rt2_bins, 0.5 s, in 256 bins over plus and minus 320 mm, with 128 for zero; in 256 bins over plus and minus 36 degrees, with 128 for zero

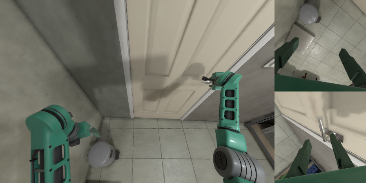R 562 -701 1082, 47 -50 -72, 74 -23 64, 45. L 437 189 1105, 0 0 -100, 0 -100 0, 104. Base. Camera 270 -22 1624, 56 -18 -81, -31 -95 0

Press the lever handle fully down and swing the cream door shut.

0 128 129 129 128 128 128 144 128 128 128 128 128 128 0 128 128 128
